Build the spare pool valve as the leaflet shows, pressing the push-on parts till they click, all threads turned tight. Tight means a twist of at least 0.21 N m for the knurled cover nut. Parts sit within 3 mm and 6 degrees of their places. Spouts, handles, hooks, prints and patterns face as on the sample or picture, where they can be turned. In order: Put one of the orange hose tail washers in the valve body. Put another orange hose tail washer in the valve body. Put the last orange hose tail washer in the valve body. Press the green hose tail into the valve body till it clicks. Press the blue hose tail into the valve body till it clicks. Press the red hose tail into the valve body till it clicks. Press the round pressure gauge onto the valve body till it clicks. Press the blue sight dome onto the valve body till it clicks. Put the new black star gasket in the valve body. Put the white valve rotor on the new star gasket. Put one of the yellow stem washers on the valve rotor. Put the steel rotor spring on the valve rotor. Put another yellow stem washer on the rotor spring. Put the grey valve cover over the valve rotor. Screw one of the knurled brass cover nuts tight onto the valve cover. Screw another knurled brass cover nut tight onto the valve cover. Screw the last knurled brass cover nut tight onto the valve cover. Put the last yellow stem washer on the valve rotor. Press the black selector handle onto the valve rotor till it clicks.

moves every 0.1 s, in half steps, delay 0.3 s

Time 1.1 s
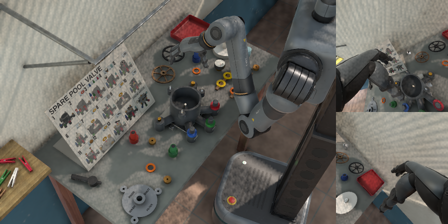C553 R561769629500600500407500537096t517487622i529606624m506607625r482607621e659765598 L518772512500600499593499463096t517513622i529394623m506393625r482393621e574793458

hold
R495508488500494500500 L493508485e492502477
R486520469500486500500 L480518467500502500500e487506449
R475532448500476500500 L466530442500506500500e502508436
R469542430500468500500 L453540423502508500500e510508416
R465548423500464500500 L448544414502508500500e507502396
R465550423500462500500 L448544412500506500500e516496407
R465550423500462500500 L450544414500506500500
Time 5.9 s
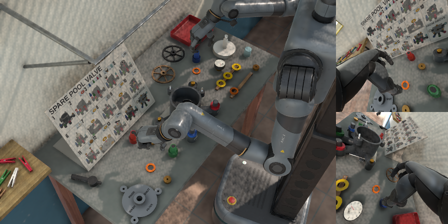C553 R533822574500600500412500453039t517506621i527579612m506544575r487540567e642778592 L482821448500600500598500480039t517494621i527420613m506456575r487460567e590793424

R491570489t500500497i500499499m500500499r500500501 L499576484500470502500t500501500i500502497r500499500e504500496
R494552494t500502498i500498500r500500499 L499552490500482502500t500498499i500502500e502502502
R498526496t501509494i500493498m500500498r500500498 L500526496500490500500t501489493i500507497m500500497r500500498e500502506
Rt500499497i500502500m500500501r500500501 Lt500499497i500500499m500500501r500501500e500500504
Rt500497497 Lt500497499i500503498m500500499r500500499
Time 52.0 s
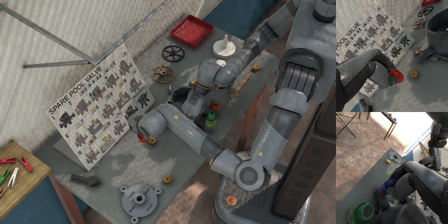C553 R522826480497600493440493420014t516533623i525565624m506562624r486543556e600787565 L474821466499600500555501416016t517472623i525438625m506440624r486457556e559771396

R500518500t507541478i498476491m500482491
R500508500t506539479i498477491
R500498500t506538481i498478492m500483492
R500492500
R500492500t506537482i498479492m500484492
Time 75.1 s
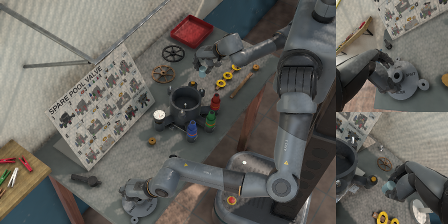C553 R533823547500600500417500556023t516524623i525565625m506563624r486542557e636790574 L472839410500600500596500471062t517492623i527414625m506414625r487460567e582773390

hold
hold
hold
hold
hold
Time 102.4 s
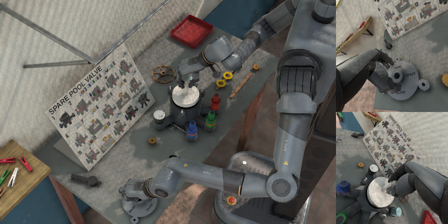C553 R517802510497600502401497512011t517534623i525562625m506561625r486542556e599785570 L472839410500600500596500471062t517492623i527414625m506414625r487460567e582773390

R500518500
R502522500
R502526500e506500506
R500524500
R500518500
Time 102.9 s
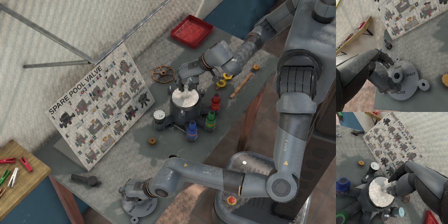C553 R517808510497600502401497512011t517534623i525562625m506561625r486542556e601786571 L472839410500600500596500471062t517492623i527414625m506414625r487460567e582773390

R502510500
R502504500m500488494
R500500500
hold
hold
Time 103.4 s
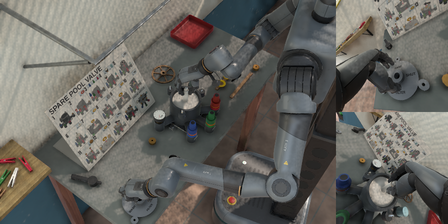C553 R517812510497600502401497512011t517534623i525562625m506561625r486542556e602786571 L472839410500600500596500471062t517492623i527414625m506414625r487460567e582773390

R502498498500500502500
R504498498502500504500
R504502498
R502504500
R500508500
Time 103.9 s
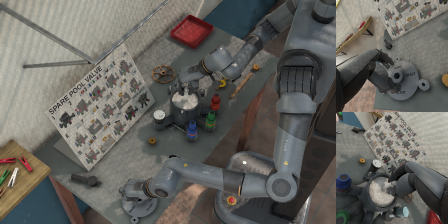C553 R517813510496600502401496512011t517534623i525562625m506560624r486542556e603786571 L472839410500600500596500471062t517492623i527414625m506414625r487460567e582773390

R500512500
R500516500t501516494
R502516500
R502514500
R502510500
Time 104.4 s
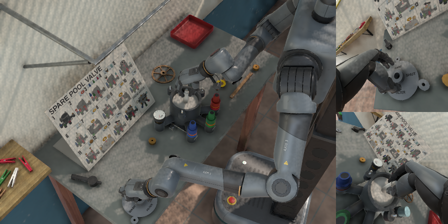C553 R517815510496600503401495512011t517533623i525562625m506560624r486542556e603786571 L472839410500600500596500471062t517492623i527414625m506414625r487460567e582773390

hold
R500504500
hold
hold
Rt501513496i500495498m500491496
R502502500t500504499i500498499m500497499
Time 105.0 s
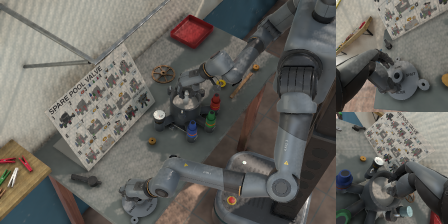C553 R517817509495600503401495512011t517533623i525561624m506560624r486542556e604787571 L472839410500600500596500471062t517492623i527414625m506414625r487460567e582773390

Rt500499500i500501500m500501500
Rt500499500i500501500m500501500
Rt500498500i500502500m500501500
R500498500t500498500i500502500m500502500
R500484502t500494500i501506500m500506500r500499502
R502466504t500489500i501511500m500513499r500499505
R517454517t500485500i501515500m500516500r500499505
R536452537498502498500t500483500i502516500m500517500r500499506e522494532
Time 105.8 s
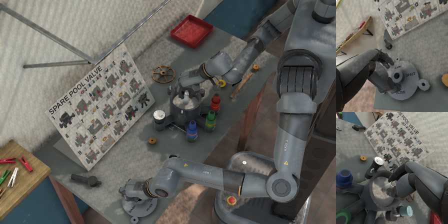C553 R517816510496600503401495512020t517529623i525566624m506564624r487542557e604787571 L472839410500600500596500471062t517492623i527414625m506414625r487460567e582773390

R554476558498504498500t500487500r500499505e549494547
R565506569500504498500r500499504e577494553
R569526573500504498500e592490554
R569534573498506498500r500500501e597480553
R567542569
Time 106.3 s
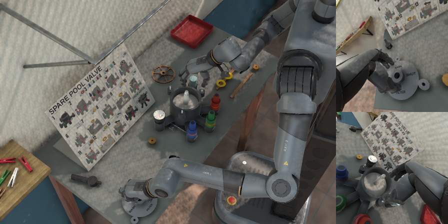C553 R526809519496600502401496514059t517509624i527585624m506585624r487540565e609786578 L472839410500600500596500471062t517492623i527414625m506414625r487460567e582773390

R564548567500504498500
R562554564500504496500
R560558562498504496500
R554566556498504498500e570456525
R547574549e553464516
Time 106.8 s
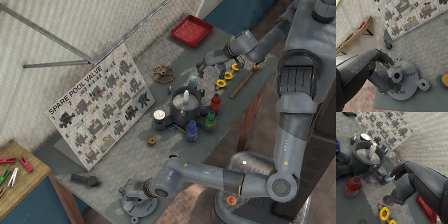C553 R546821540498600501402498518062t517507623i527585624m506585624r487540566e641777593 L472839410500600500596500471062t517492623i527414625m506414625r487460567e582773390

R534572534500502498500e534482502
R519560517e519498493
R508534507e506502494
hold
hold
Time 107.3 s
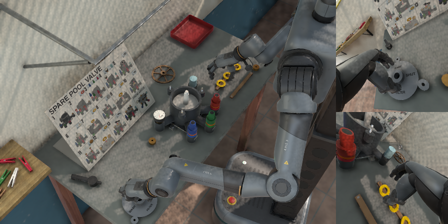C553 R557839551500600500402500520062t517507623i527585624m506586624r487540566e654770596 L472838410500600500596500471062t517492623i527414625m506414625r487460567e582773390

hold
R498506500t500506500i499494500m500495500
R498514500500502500500
R498520498t500505500i499495500m500495500
R500524498t500504500i500495500m500495500
R500520500t500504500i500495500m500495500
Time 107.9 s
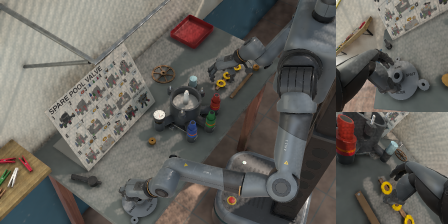C553 R557842551500600500402500521053t517511623i527581624m506582624r487540566e654771595 L472839410500600500596500471062t517492623i527414625m506414625r487460567e582773390

R500512500t500504500i500495500m500495500
R500506500t500504500i500495500m500495500
Rt500504500i500496500m500496500
Rt500504500i500496500m500496500
Rt500504500i500496500m500496500
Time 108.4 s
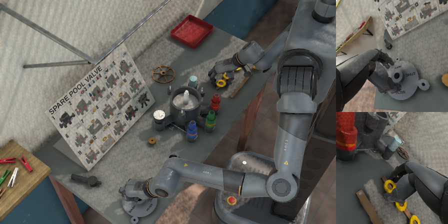C553 R557846551500600500402500521042t517516623i526574624m506575624r487540566e653773593 L472839410500600500596500471062t517492623i527414625m506414625r487460567e582773390

Rt500499500i500501500m500496500
Rt500501500i500499500m500501500
Rt501505499i500498499m500500499
Rt501510498i500495499m500498499r500500497
Rt501510498m500496499
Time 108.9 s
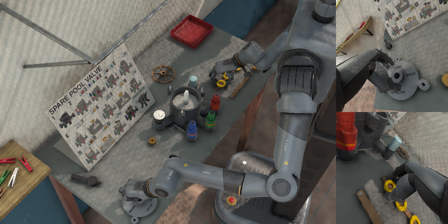C553 R557846551500600500402500521037t516518624i526572625m506570625r487540566e653773593 L472839410500600500596500471062t517492623i527414625m506414625r487460567e582773390

R500496500i500495499m500496499r500500497
R500492500i500494499r500500497
R498480498m500496499r500500497
R492466493r500500497
R475448478500498500500t501509499r500500497
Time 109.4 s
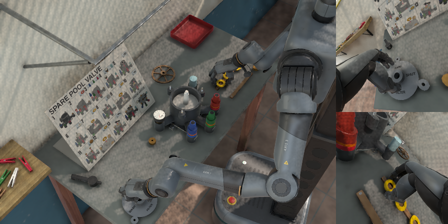C553 R557845551500600500402500521034t517521623i526572624m506570624r487540562e654773594 L472839410500600500596500471062t517492623i527414625m506414625r487460567e582773390

R459436461500496500500e454520499
R449430450r500501498e438528492
R446432446500496500500e431534483
R444434446e425534477
R444436446500496500500r500501499
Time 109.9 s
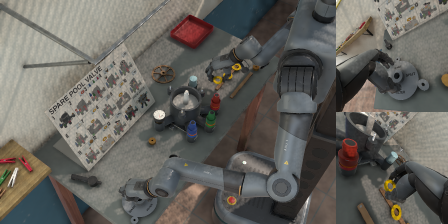C553 R549831543500600500402500520033t517520623i526571624m506570624r487541558e645776593 L472839410500600500596500471062t517492623i527414625m506414625r487460567e582773390

R442436444
R442440444500496500500
R440442442500496500500
R438446440500496500500
R436456437500496500500e405500453
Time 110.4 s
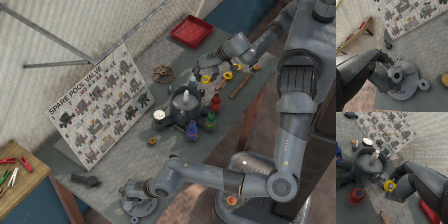C553 R533814528500600500401500516033t517520623i526571624m506570624r487542557e623784585 L472839410500600500596500471062t517492623i527414625m506414625r487460567e582773390

R436470437e415494454
R451498453500498502500e446496464
R472524472500498502500e479500481
R489524489
R498508498
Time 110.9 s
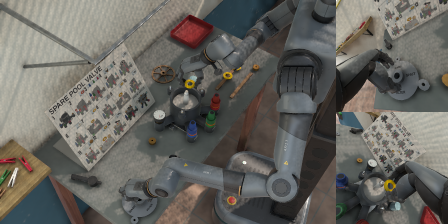C553 R517805512500600500401500513033t517520623i526571624m506570624r487542557e600785573 L472839410500600500596500471062t517492623i527414625m506414625r487460567e582773390

hold
hold
R502502500498500502500
R504504500496500502500
R504508502
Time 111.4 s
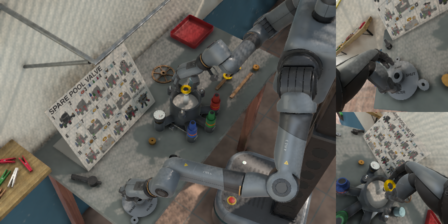C553 R516808511500600500401500513033t517520623i526571624m506570624r487542557e600785571 L472839410500600500596500471062t517492623i527414625m506414625r487460567e582773390

R502510502
R500514500
R500516498
R500514500
R502510500
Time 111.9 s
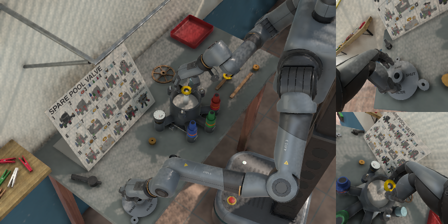C553 R516810511499600498401499513033t517520623i526571624m506570624r487542557e602785572 L472839410500600500596500471062t517492623i527414625m506414625r487460567e582773390

hold
hold
hold
R498500500
R498502500500500498500
R498504500
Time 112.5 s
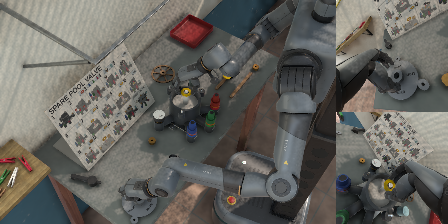C553 R516813510499600498401499513033t517520623i526571624m506570624r487542557e602786572 L472839410500600500596500471062t517492623i527414625m506414625r487460567e582773390

R500506500
R500510500
R500516500
R502526502
R502534502t500510499i500494499m500496499r500501499
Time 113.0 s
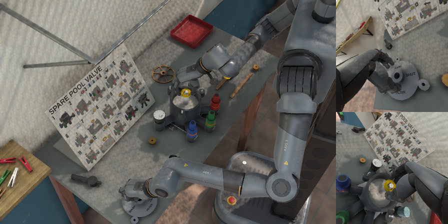C553 R516814510500600498401500513033t517520623i526571624m506570624r487542557e602786572 L472839410500600500596500471062t517492623i527414625m506414625r487460567e582773390

R500534500t500506499i500496500m500497500
R500534500i500497500m500497500
R500534500t501505499i500497500m500497500
R500534500t501505499i500497500m500497500
R498524500t501504500e502498504
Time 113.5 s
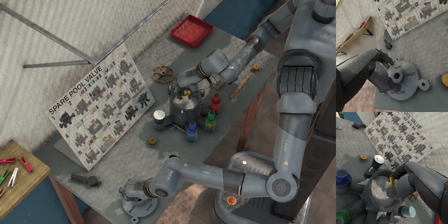C553 R516822511500600498401500513018t517530622i525564624m506564623r486543556e605787572 L472839410500600500596500471062t517492623i527414625m506414625r487460567e582773390

Rm500498500
Rt501506499i500497500m500498500
R500500500
Rt501508498i500496499m500497499
hold
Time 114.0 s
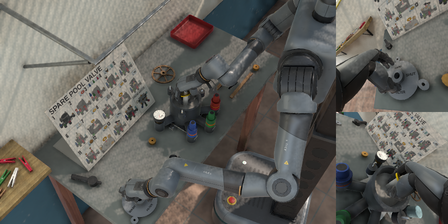C553 R516827510500600498401500513014t517531623i525562624m506560623r486543556e605787572 L473839410500600500596500471062t517492623i527414625m506414625r487460567e582773390

Ri500495499m500498500
Rt501508498
Ri500496499m500499500
Rt500503499i500498499
R498502500t500499500i500500499m500500499
R500504500i500501500m500501500
Rt500498500i500502500m500503500
R500504500t500498500i500503500m500503500
Rt500496500i500504500m500504500
R500502500t500490500i501510500m500512501r500498504
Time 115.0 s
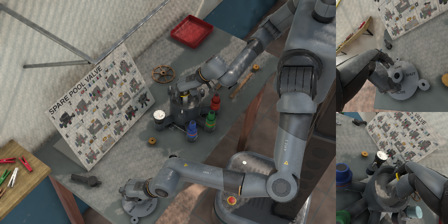C553 R516827510500600498401500513015t516530623i525563624m506559623r486543556e605787572 L472839410500600500596500471062t517492623i527414625m506414625r487460567e582773390

Rt500491501i501510501m500513502r500497506
Rm500510501r500498508
Rt501496501i500503500m500506501
Rm500506501r500500504
Rt501498500
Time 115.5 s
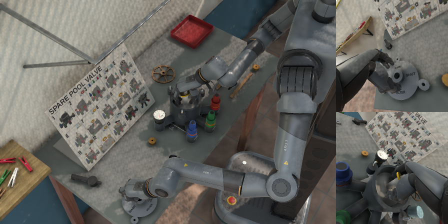C553 R516828510500600498401500513036t516520623i526574625m506571624r487540561e605787572 L472839410500600500596500471062t517492623i527414625m506414625r487460567e582773390

Rr500500502
R498492502t500497500i500502500m500508500
R498478502t500499500m500508500
R496462504m500507500
R494450502
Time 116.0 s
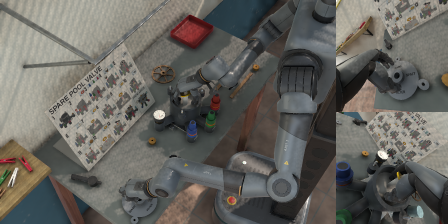C553 R516827510500600498401500513042t517517624i526576625m506575625r487540566e605787572 L473839410500600500596500471062t517492623i527414625m506414625r487460567e582773390

R494452502496500496500m500502500
R498462502493500491500m500497500
R498476502485500487500m500496500
R496492504475500482500m500496500
R496500506471500480500e504498506
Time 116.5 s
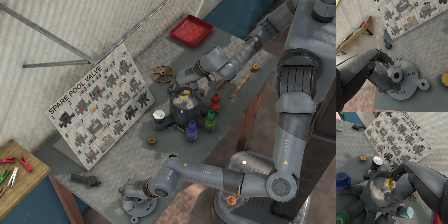C553 R515816511503600496401503513047t517516624i526577625m506582625r487540567e603786572 L472839410500600500596500471062t517492623i527414625m506414625r487460567e582773390

R498500506471500482500
R498500506475500484500
R498502504477500484500
R498502502485500489500
R498500502494500496500
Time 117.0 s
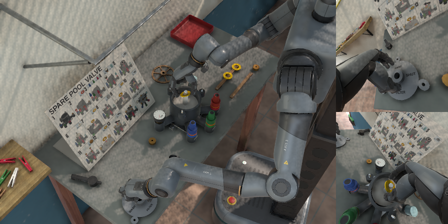C553 R515815511518595474403521510045t517516624i526577625m506578625r487540567e603786572 L472839410500600500596500471062t517492623i527414625m506414625r487460567e582773390

hold
hold
R500502502492500493500t500501500i500499500m500499500
R498504502489500487500t500505500i500495500m500495500
R498504502493500491500m500495500
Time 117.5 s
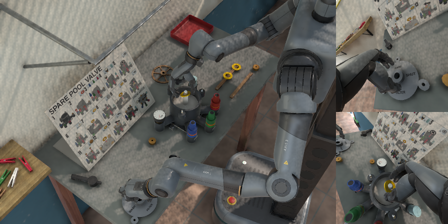C553 R515815511524591465404528507045t517516624i526577625m506578625r487540567e603786572 L472839410500600500596500471062t517492623i527414625m506414625r487460567e582773390

Rt500504500i500495500m500495500
Rt500499500i500496500m500495500
Ri500496500m500495500
Ri500501500m500495500
Ri500501500m500495500
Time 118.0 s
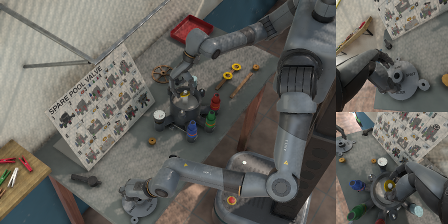C553 R515815511529587460406534505037t517518624i526572625m506572625r487540567e602786571 L472839410500600500596500471062t517492623i527414625m506414625r487460567e582773390

Rt500504500i500499500m500499500
Rt500508499i500496500m500499499r500500498
Rt500507499r500500497
Rt500507499i500496499m500497499r500500497
R500498500504500502500t501508499i500495499m500495499r500500497
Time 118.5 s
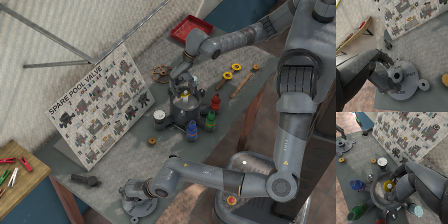C553 R515815511529587460406534506034t517518624i526570625m506568625r487540566e602786571 L472839410500600500596500471062t517492623i527414625m506414625r487460567e582773390

R502494498513500509500r500500497
R504492496523500518500r500500497
R504492494527500520500r500500497
R506492494529498522500r500500497
R506492494531500522500
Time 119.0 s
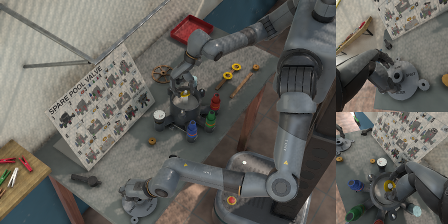C553 R515815511523592469404526508033t517519624i526569625m506567625r487540561e602786572 L472839410500600500596500471062t517492623i527414625m506414625r487460567e582773390

R505494492531500522500
R505494492527500520500r500501499
R504496496521500515500
R502498498
Rr500502499
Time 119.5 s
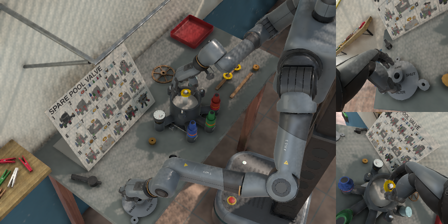C553 R515813510503600496401504513033t517519624i526569625m506567625r487541558e601785572 L472839410500600500596500471062t517492623i527414625m506414625r487460567e582773390

hold
hold
R500504500498500500500
R500506500
R500506500498500502500
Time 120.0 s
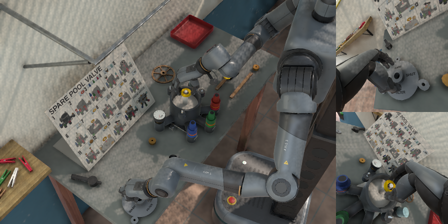C553 R516813510500600500401500512033t517519624i526569625m506567625r486543557e601785572 L472839410500600500596500471062t517492623i527414625m506414625r487460567e582773390

R500506500
R502510500
R502510500
R500506500
hold
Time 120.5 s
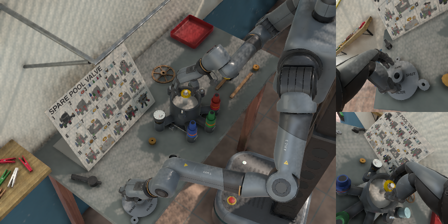C553 R515814510499600499401499512033t517519624i526569625m506567625r486543557e602785572 L472839410500600500596500471062t517492623i527414625m506414625r487460567e582773390

hold
hold
R500514500
R500530500502500498500
R500536500e502500504
R500534500500500500500
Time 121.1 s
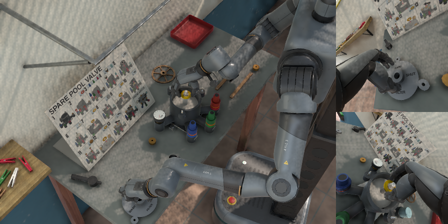C553 R515816510499600499401499512033t517519624i526569625m506567625r486543557e603786572 L472839410500600500596500471062t517492623i527414625m506414625r487460567e582773390

R500532502
R502532502
R502522500
R500514500
hold
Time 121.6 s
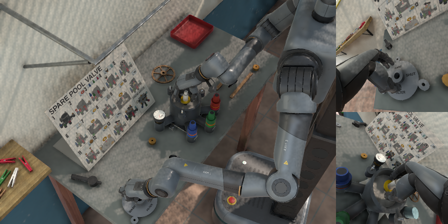C553 R515825510500600499401500513033t517519624i526569625m506567625r486543557e604786572 L472839410500600500596500471062t517492623i527414625m506414625r487460567e582773390

hold
R500502500t500507499i500497499m500497499
Rt500502500i500499500m500499500
Rt500499500i500501500m500501500
Rt500499500i500501500m500502500
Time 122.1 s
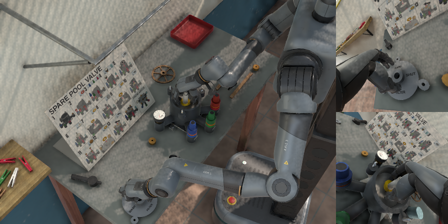C553 R515828510500600499401500512033t517519624i526569625m506567625r486543557e604786572 L472839410500600500596500471062t517492623i527414625m506414625r487460567e582773390

Rt500498500i500502500m500502500
Rt500498500i500503500m500503500
R500490500t500494500i501508500m500508500r500499501
R500470500t500490500i501513500m500517500r500499505
R498438502t500494500i501509500m500516499r500497506
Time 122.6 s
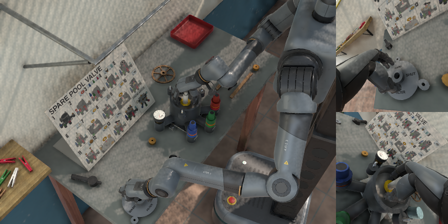C553 R515828510500600499401500512037t517517624i526571625m506569625r486543557e604786572 L472839410500600500596500471062t517492623i527414625m506414625r487460567e582773390

R500418506t500499500i500504500m500513499r500498507e481490509
R508430531500498500500t500502500m500503500r500499505
R510460561t500502500m500497501
R486492581500496500500m500495501
R458512587500494500500t500501500m500496500r500500501
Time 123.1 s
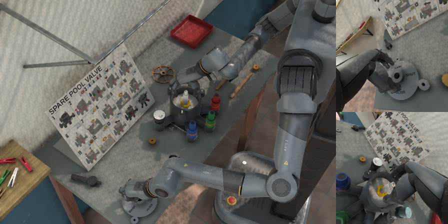C553 R516813513499600499401499512059t517510624i527582625m506588624r487540565e603785574 L472839410500600501596500471062t517492623i527414625m506414625r487460567e582773390

R436524584500494500500
R425528575500492500500e478474529
R421530569500492500500e467472520
R419530567502494500500
R418534560500494500500
